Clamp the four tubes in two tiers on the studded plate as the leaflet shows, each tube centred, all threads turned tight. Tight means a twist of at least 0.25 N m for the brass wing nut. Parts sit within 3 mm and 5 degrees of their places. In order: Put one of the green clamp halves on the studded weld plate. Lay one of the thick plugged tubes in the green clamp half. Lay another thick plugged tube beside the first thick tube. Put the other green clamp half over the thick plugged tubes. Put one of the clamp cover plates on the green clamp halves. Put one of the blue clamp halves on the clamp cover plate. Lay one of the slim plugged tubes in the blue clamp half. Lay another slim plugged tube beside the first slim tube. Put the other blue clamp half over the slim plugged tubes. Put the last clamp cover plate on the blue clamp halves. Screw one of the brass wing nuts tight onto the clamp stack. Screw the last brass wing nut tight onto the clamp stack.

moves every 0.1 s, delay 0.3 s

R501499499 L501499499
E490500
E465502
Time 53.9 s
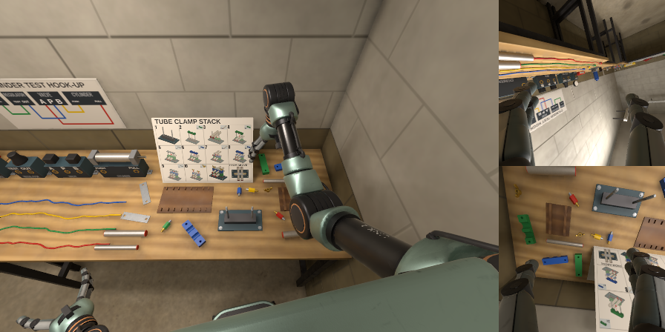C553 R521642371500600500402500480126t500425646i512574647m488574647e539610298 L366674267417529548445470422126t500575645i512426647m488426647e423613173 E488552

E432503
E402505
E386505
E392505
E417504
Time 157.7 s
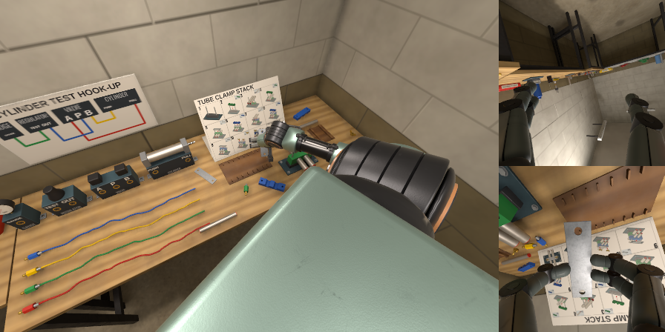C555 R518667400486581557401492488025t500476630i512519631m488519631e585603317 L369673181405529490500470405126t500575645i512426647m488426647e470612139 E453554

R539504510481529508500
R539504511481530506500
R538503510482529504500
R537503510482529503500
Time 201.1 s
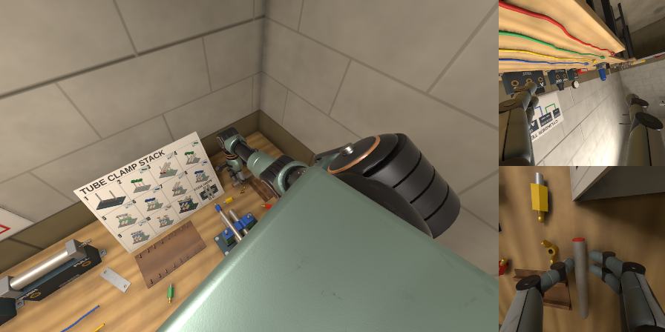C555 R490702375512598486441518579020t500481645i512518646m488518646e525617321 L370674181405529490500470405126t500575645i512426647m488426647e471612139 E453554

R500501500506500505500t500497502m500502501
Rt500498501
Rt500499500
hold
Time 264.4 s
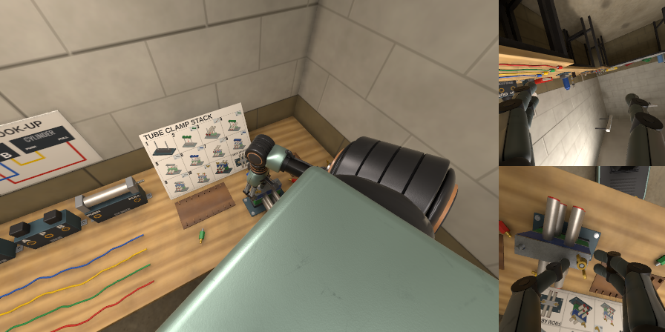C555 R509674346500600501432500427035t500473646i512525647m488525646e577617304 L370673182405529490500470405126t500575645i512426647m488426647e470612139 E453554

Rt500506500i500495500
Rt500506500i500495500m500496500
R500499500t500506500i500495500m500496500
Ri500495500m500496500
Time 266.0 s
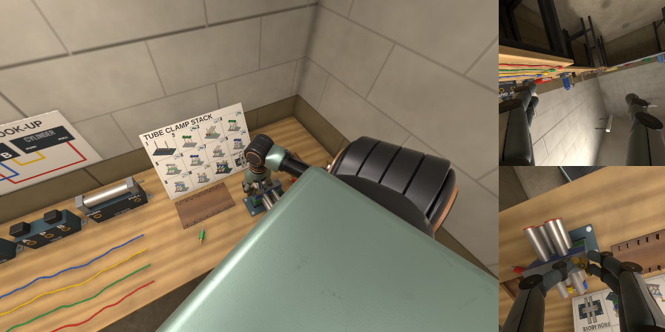C555 R509674346500600500400500490017t500482646i512516646m488517647e576617304 L370674182405529490500470405126t500575645i512426647m488426647e471612139 E453554

R498499501500553500500t500502499
R498499501500552500500m500498500
R498500502500553500500
R499500502500553500500
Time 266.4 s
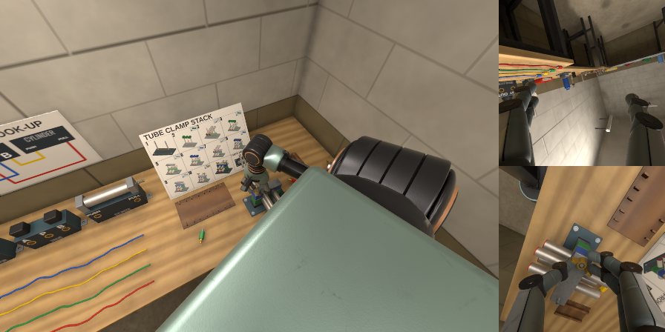C555 R508674346500600500419500559017t500482646i512516646m488517647e574618303 L370674182405529490500470405126t500575645i512426647m488426647e470612139 E453554

R499499502500553500500t500503499
R500499502500550500500m500497499
R500499502500545500500
R500499502501538500500t500504499
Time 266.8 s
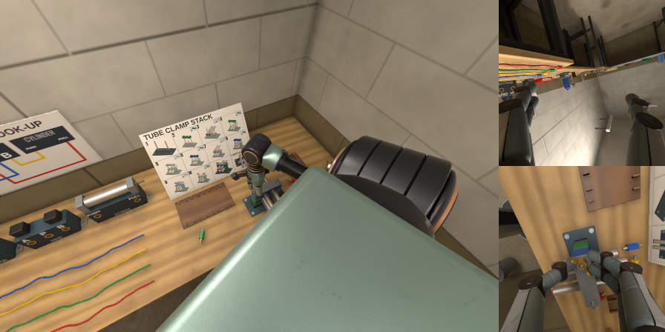C555 R507674347500600500480500598018t500482646i512516646m488517647e573619303 L370673182405529490500470405126t500575645i512426647m488426647e470612139 E453554

R500500502501533500500m500496499
R500500501500532500500
R501499502500533500500t500505498m500495498
R501500502500532500500
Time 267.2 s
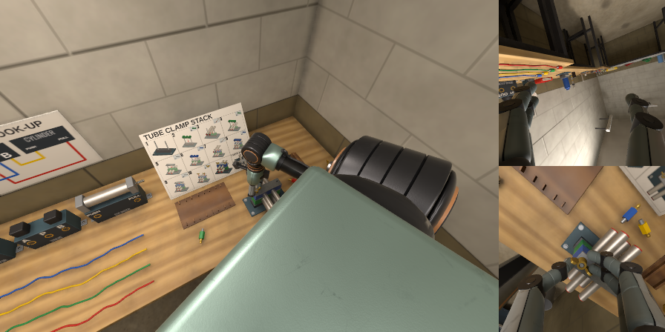C555 R507674348500600500538500592018t500481646i512516646m488518647e573619304 L370673182405529490500470405126t500575645i512426647m488426647e470612139 E453554

R501500501500525500500t500506498m500494498
R500499501500517500500m500493498
R500499501500513500500t500507498
R500500500500496500500m500492497
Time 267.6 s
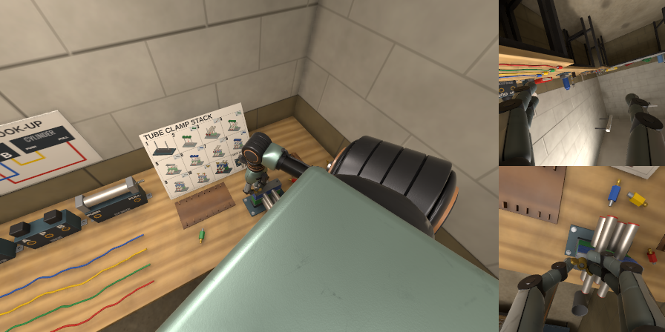C555 R508674348500600500573500568019t500481646i512516646m488519647e573619304 L370674182405529490500470405126t500575645i512426647m488426647e470612139 E453554

Rm500491497
Rt500507498m500491497
hold
Rm500491497
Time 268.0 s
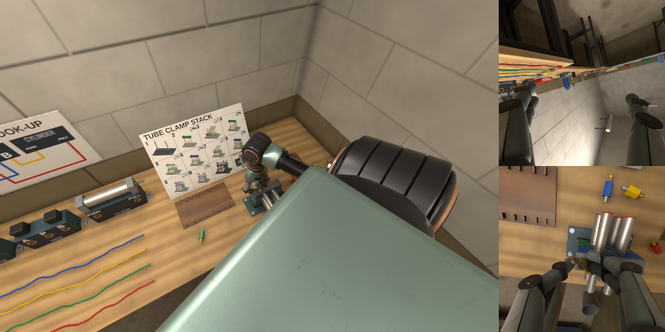C555 R507674348500600500576500564018t500482646i512516646m488518647e573619304 L370674182405529490500470405126t500575645i512426647m488426647e470612139 E453554

R500499500500498500500t500502498i500505500m500496497
R500498500500491500500t500501498
R501493504500485500500t500500498m500497498
R503484511500482499500t500500499m500498499
R506483524501486498500t500500499m500502500
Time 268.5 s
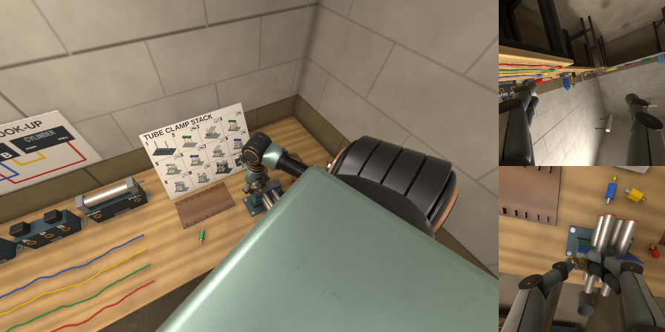C555 R508674348500600500574500567018t500482645i512518647m488517646e573619304 L370674182405529490500470405126t500575645i512426647m488426647e470612139 E453554

R509493542503496497500t500503499m500504502
R513504557503505496500m500505502
R514508560503508496500t500500501
R514507557504508496500t500498501
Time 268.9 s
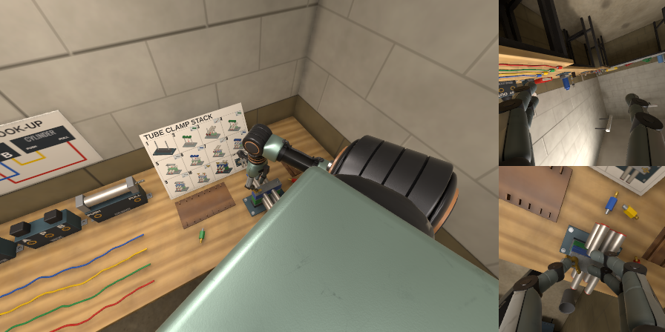C554 R509669355502600501559498581023t500478645i512520647m488516645e574616310 L370674182405529491500470405126t500575645i512426647m488426647e471612140 E453554

R513506551504508496500
R511505544504507497500
R508504535503505498500
R505503523502503498500
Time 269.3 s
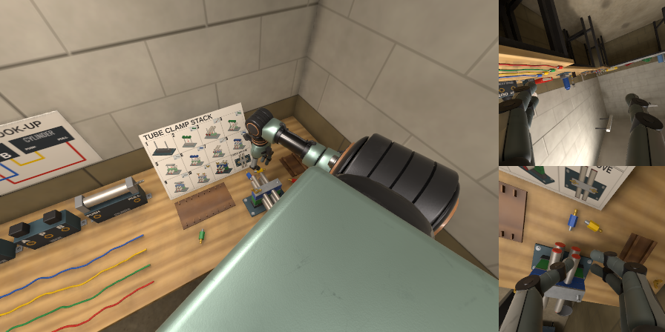C555 R515673377508600504566492574024t500479645i512520647m488520647e569613318 L370673181405529490500470405126t500575645i512426647m488426647e471612138 E453554

R502501510
hold
R501498499
hold
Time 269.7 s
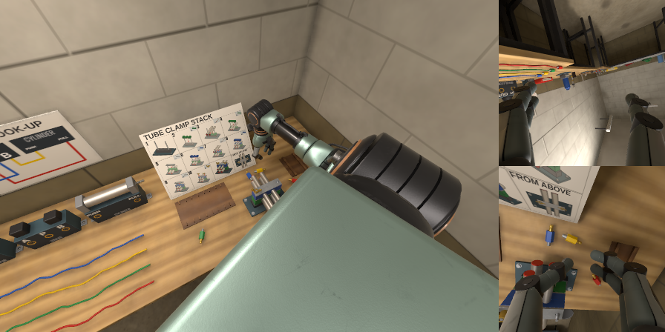C555 R518674391511599506571488570024t500479645i512521647m488520647e561612324 L370673181405529490500470405126t500575645i512426647m488426647e471612139 E453554

B498498500
B492492500
B482483500
B472473500
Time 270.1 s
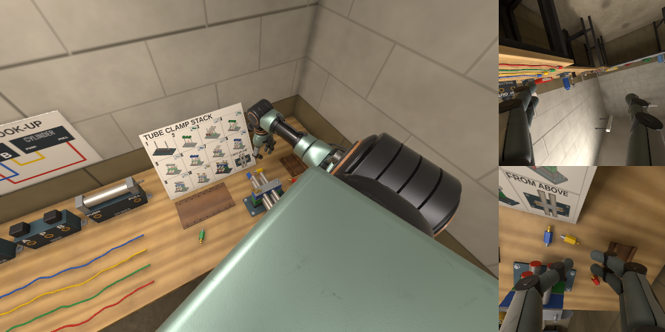C555 R518674391512599507571487570024t500479645i512521647m488520647e560612325 L370674182405529490500470405126t500575645i512426647m488426647e471612139 E453554

B463465500
B456459500
B453455500
B452454500
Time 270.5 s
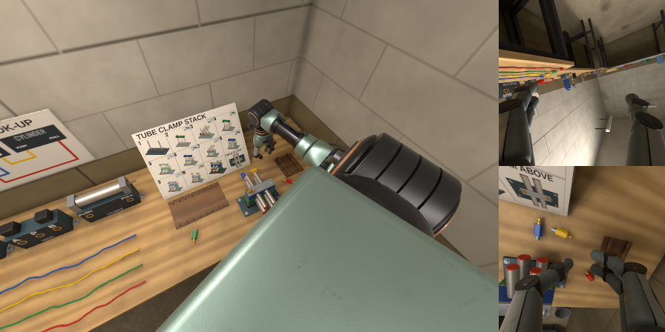C555 R520674391512599507571486570024t500479645i512521647m488520647e561612324 L371674181405530491500470405126t500575645i512426647m488426647e471612139 E453554

B453455500
B457459500
B465466500
B472473500
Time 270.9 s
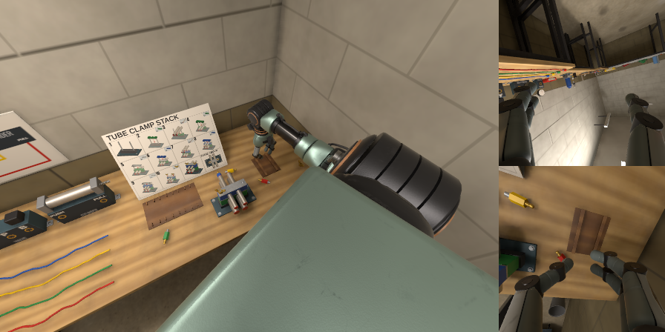C555 R518674391511599507571487570024t500479645i512521647m488520647e557612325 L369673181405529490500470405126t500575645i512426647m488426647e467612139 E453554

B481483500
B491492500
hold
hold
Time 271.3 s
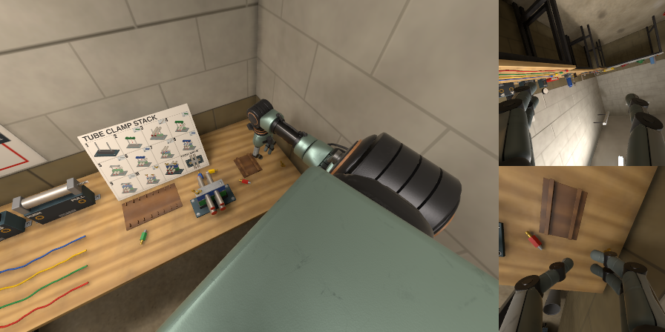C555 R517674391511599507571487570024t500479645i512521647m488520647e557612325 L369673181405529490501470405126t500575645i512426647m488426647e467612139 E453554

hold
hold
hold
hold
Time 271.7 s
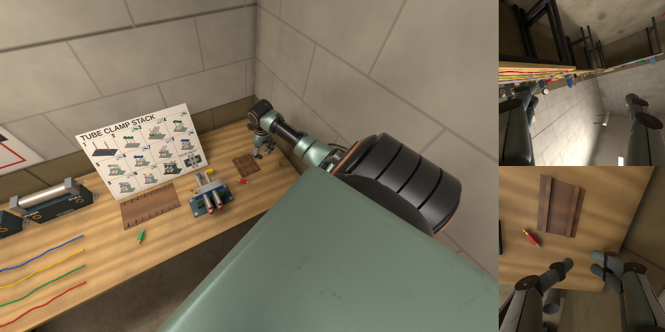C555 R518674391512599507571487570024t500479645i512521647m488520647e561612325 L370674181405529491500470405126t500575645i512426647m488426647e471612139 E453554

hold
hold
hold
R510503501502504498500
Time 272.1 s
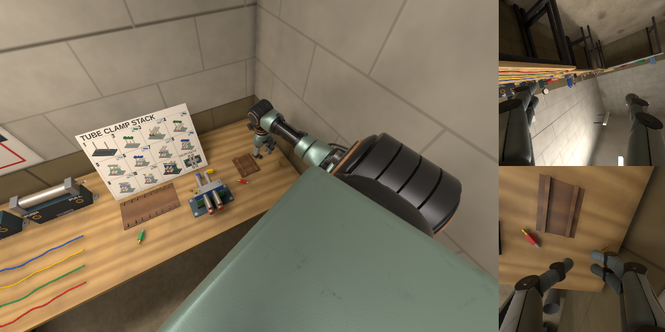C555 R518674391511599507571487570024t500479645i512521647m488520647e560612325 L369673181405529490500470405126t500575645i512426647m488426647e470612139 E453554

R522508504504507497500
R532513505505510496500
R534514506506511496500
R531513505506511496500
